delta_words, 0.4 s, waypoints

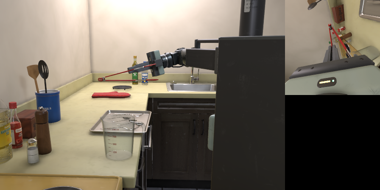R -50 114 1157, -92 22 -33, 26 96 -7, 4. Camera 410, 0 19 98, 100 0 0

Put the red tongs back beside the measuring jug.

R left 38 down 17 near 32 tipaway 26 ccw 20 tipleft 8 close 3
